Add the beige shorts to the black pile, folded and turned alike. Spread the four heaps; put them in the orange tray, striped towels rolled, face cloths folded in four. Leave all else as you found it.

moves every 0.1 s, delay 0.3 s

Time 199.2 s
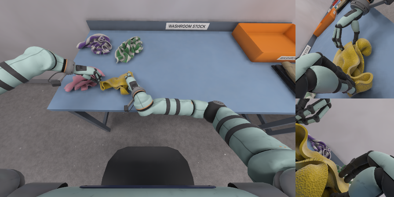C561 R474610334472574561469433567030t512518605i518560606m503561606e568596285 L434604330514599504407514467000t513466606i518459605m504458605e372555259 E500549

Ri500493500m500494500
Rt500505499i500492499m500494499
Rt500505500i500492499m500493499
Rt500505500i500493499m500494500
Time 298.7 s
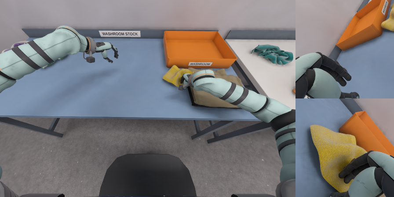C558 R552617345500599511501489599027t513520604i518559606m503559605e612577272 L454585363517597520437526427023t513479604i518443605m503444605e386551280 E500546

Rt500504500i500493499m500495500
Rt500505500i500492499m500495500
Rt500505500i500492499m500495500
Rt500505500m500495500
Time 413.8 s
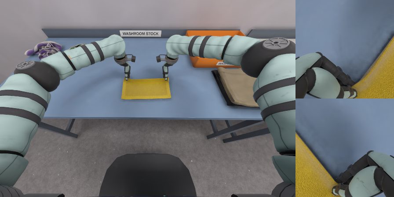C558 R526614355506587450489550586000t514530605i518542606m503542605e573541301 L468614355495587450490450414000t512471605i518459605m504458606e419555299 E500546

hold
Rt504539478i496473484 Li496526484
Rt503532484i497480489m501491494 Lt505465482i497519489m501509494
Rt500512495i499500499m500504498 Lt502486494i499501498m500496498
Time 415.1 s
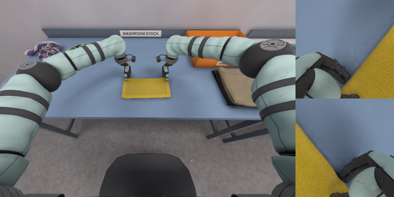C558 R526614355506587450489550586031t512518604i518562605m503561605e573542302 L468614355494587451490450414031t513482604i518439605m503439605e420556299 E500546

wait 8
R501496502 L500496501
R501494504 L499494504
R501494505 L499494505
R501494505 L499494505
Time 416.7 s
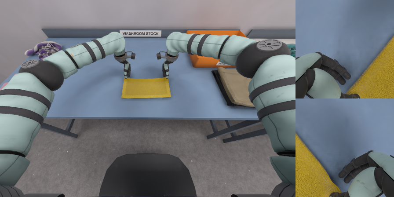C559 R527612358506587450489550586029t512519604i518560605m503560605e571542302 L467612358494587450490450414029t513481604i518440605m503440605e422555300 E500546

R505491500504497500500 L496491502503503500500
R508487497507494501500 L493487499507506499500
R509485495508493502500e520488495 L492485498508507498500
R509486494508493502500 L492486497508507498500
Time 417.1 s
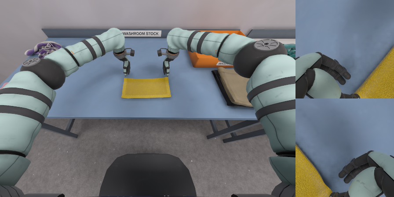C559 R528609360506587451489549586029t512519604i518560605m503560605e569542302 L467609361494587451489451414029t513481604i518440605m503440605e424554300 E500546

R509486495508493502500 L491486498508507498500
R509486496508492502500 L491486499508507498500
R510486495508492502500 L492486498508508498500
R509487495507494502500 L492487498508507498500
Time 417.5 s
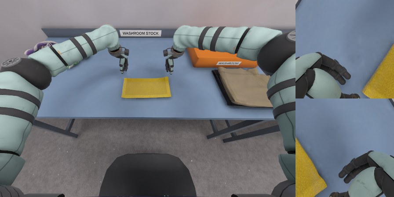C559 R532604359509593463478538590029t512519604i518560605m503560605e579536299 L463604361492593463478462410029t513481604i518440605m503440605e415552298 E500546

R505492497504496502500 L495491499
L498497499501501500500
R501499499500500500500 L500499499
hold
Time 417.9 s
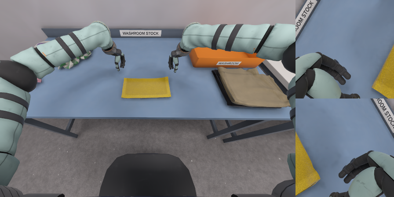C559 R535599358509597475468526591029t512519604i518560605m503560605e588533295 L459599361491597476468474409029t513481604i518440605m503440605e407551295 E500546

hold
hold
hold
R496499491502494501500t500494500i500506500m500506500 L505499497502506498500t500506500i500494500m500494500
R493499483504489503500t500493500i500507500m500507500 L510499495504511496500t500507500i500493500m500493500
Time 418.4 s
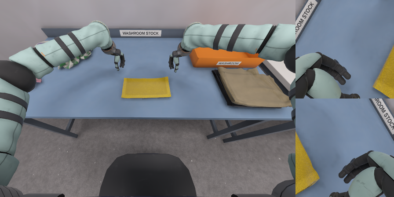C559 R536599358509597476467526591029t512519604i518560605m503560605e590533295 L459599361491597476467474409029t513481604i518440605m503440605e406551294 E500546

R492499479504487504500 L511499494505513496500i500494500
R492499479504487504500 L511499493505513497500
R492499480504487504500 L511499493504513497500
R491499480504487504500 L510499494504513496500
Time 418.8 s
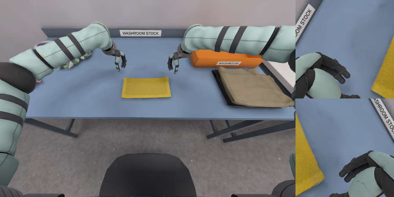C559 R534599355509597480459522588036t512515604i518564606m503564605e593533293 L462599360492597479459478412036t513485604i518436605m503436605e405552294 E500546

R491500480504487503500 L510500495504513496500
R492500480504487503500 L510500495505513496500e500506499
R492499480504487504500 L511499494505513496500
R492500479504487504500 L511499493504513496500
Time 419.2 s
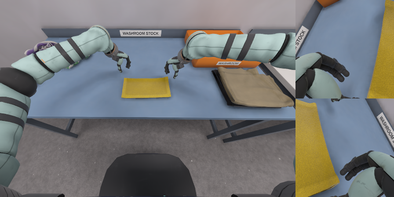C559 R530599347507599488441514579042t512512604i518567605m503567605e599534290 L466599358493599488441486421042t513488604i518433605m503433605e404556293 E500546

R492500479504487504500e506504496 L511500494504513496500
R491500481504487503500 L511500495504513497500
R485502487502486502500 L514502495503514498500
R479504492500485501500 L517504496501515499500
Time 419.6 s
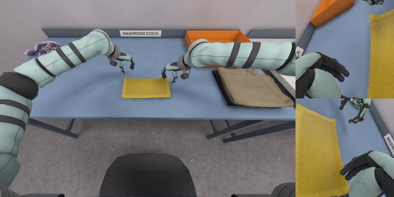C558 R526600338503600496425505566042t512512604i518567605m503567605e603537287 L471600357497600496425495434042t513488604i518433605m503433605e403559292 E500546

R476506494500484501500 L519505497500515500500
R476506495500484500500 L519505497500515500500
R476505495500485500500 L519505496500516500500
R476505494500485500500 L519505496500516500500
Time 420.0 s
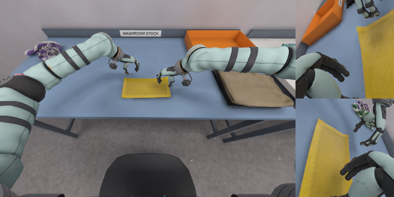C558 R520601333500600500413500549042t512512604i518567605m503567605e603539288 L478601355500600500412500452042t513488604i518433605m503433605e406562293 E500546

R476505494500484501500 L519505496500515500500
R477505494500484501500 L519505497500515500500
R477505494500485500500 L519505497500515500500
R478506494501486500500 L518505496501514500500
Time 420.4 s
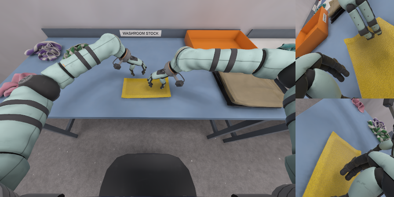C559 R509604331500600500403501526042t512512604i518567605m503567605e595544293 L486604354500600500403500474042t513488604i518433605m503433605e415565296 E500546

R485508496501491500500 L511508497501509500500
R494511498 L505511498
R497513499 L503512498
R498513499 L501512499
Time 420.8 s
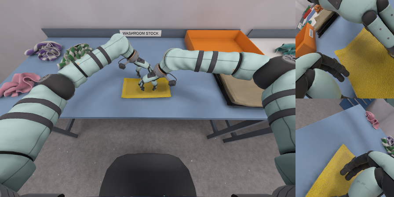C559 R499607329500600500400500503042t512512604i518567605m503567605e586550298 L495607353500600500400500497042t513488604i518433605m503433605e425567299 E500546

R499510499 L501510499
R500507499e497504500 L501507498
R500506499e498503500 L500506498
R500505499 L499506499
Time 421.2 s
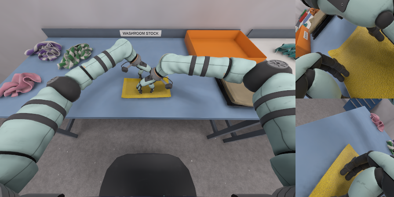C559 R497613329500600500400500500042t512512604i518567605m503567605e583554298 L496613353500600500400500500042t513488604i518433605m503433605e428570298 E500546

hold
R501503499
Rt501500500
Lt500501501
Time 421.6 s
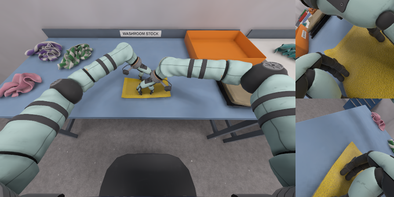C558 R497616329500600500400500500042t512512604i518566605m503566605e583556299 L497616353500600500400500500042t513488604i518433605m503433605e429572298 E500546

Rt501503500i500497500m500498501 Lt500497500i500503500m500502500
Rt501505500i500495500m500496500 Lt500495500i500505500m500505500
hold
Ri500495500m500495500 Li500505500
Rt501504500i500495500m500496500 L499502499t500496500i500505500m500504500
Rt501504500i500495500m500496501 Lt500496500i500505500m500504500
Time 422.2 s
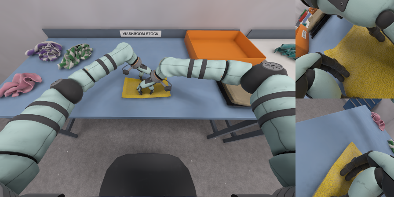C558 R497616329500600500400500500039t512513604i518564605m503565605e583556299 L497617354500600500400500500037t513486604i518436605m504435605e429572299 E500546

Ri500495500m500496500 Lt500496500i500505500
Rt501505500i500494500m500496500 Lt500496500i500505500m500504501
Ri500494500m500495500 Lt500495500i500505500m500504501
Rt501505500i500494500 Li500505500
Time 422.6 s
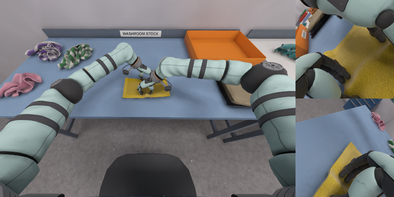C558 R497616329500600500400500500032t512516604i518560605m503560605e583556299 L497617353500600500400500500031t513483604i518440605m504439605e429572299 E500546

Rt501505500i500494500m500496501 Lt500495500i500506500m500505500
Rt501505500i500494500m500496500 Lt500495500i500506500m500505500
Rt501505500i500493499m500495500 Lt500495500i500506500m500505500
Rt501506500i500493499m500495500 Lt500495500i500507500m500505500
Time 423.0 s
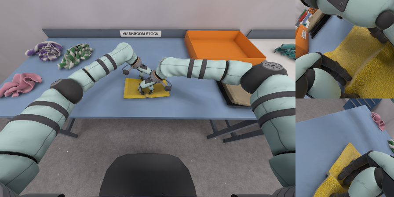C558 R497616329500600500400500500024t512518604i518555606m503555605e583556299 L497616353500600500400500500024t513480605i518445606m504443605e429572299 E500546

Rt501506500i500493500 Lt500494499i500507499m500505500
Rt501507500i500494500m500495500 Lt500493499i500508499m500505500
Rt501502499i500493499m500495500 Li500508499m500505500
Ri500491498m500495500 Lt499498500i500503499m500505500
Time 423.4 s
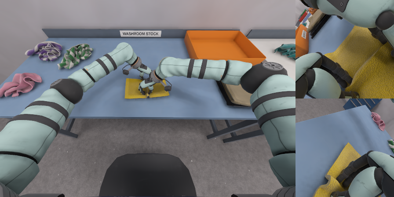C558 R497616329500600500400500500016t512521605i518549606m503550605e583556299 L497616354500600500400500500016t513477605i518450606m504448605e429572299 E500546

Ri500496499m500494500 Li500502499m499506500
R501503499m500494500 Lt500496499i500504498m499501499
Rm500496500 Lt501480494i499514494m500506497
Rt502518496i499489496m501495497 Lt503466486i498523489m501511494
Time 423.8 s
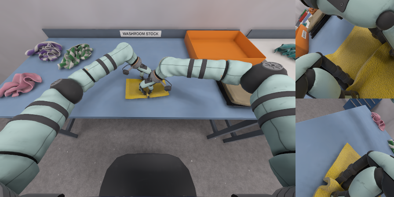C558 R497616329500600501400500500012t512521605i518544606m503547606e583556299 L497616353500600500400500500012t513477605i518454607m504451606e429572299 E500546

Rt504532488i498480490m501491494 Lt505457477i496528483m501514492
Rt506541480i496473484m501487492 Li496526484m501512494
Rt507540479m501486492 L499502500
Rt507538480 Li496528483
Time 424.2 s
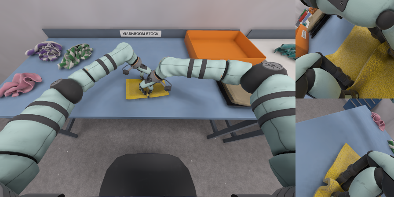C558 R497616329500600501400500500008t511522604i518541605m503544605e583556299 L497616353500600500400500500005t513475605i518458605m504457603e429572299 E500546

Rt507538480 Lt505460478
Rt507539480i496475484m500486493 Lt505460477i495529482m502508496
Rt507539479m500485492
Ri495474483 Lt505460477
Rt507540478m501484491
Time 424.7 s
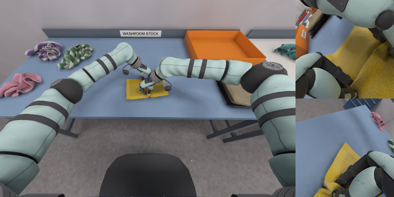C558 R497616329500600501400500500004t511525604i518540605m505543605e583556299 L497616353500600500400500500002t513473605i518457606m502460602e429572299 E500546

Rt507540479
hold
Rt507540478
Rm501484491
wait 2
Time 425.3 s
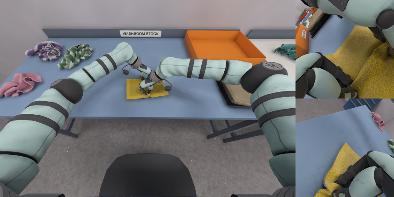C558 R497616329500600501400500500002t511526604i518539604m504542606e583556299 L497616354500600500400500500002t514473605i519457606m504460603e429572299 E500546

Rt507541478
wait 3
Rm501483491
hold
hold
R501495499 L499494500
R501487499 L499486500
R500482499 L500480499m500509495
R500478498m502483490 L500478498
R500478498 L499479498
R500479498t508541477 L499479498
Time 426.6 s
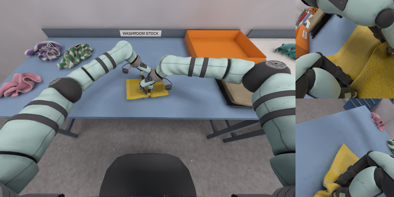C559 R497614329500600500400500500002t511526605i518539604m503542607e583554298 L497614353500600500400500500002t514473605i519457606m505460603e428570298 E500546

R500480498 L500479499
R498481499 L498481499
R489483497 L489483497
R478485495 L478485495
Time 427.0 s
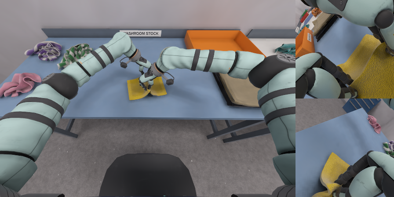C559 R497605329500600500400500500002t510526605i518539604m503541607e584549298 L497605353500600500400500500001t514473605i519457606m503460603e427566299 E500546

R473486494e478491507 L473486494
R473486494e477491506 L472486494
R474486494t508542477e477493505 L473486494
R474486494e477494504 L474486494
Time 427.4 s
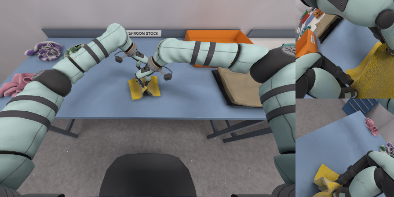C559 R492598328500600500400500500002t510526605i518539604m503541607e580545300 L492598352500600500400500499001t514473605i519457606m503460603e422563299 E500546

R474487494i495476484e476495504 L473487494
R474486494e476494503 L473487495
R474486494e476494502 L473487494
R474486494e476495501 L474486494
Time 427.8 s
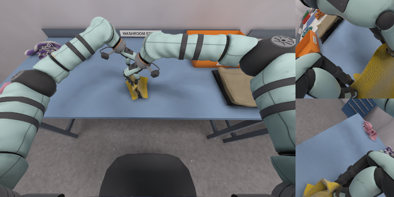C558 R480592326501600500400501500002t510526605i518539604m503541607e571540302 L480592350500600501400500500001t514473605i519457606m503460603e412560296 E500546

R474486494e476495500 L474486494
R477487494 L476487495
R487492496 L485491496e493493496
R497497498 Le500495500
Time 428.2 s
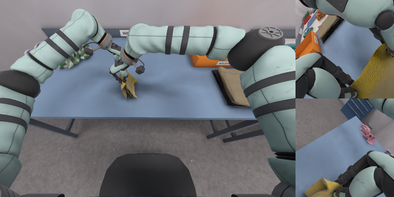C559 R468586324501600500400501500002t510526605i518539604m503541607e560536302 L468586348500600501400500500001t514473605i519457606m503460603e404557292 E500546

hold
hold
hold
hold
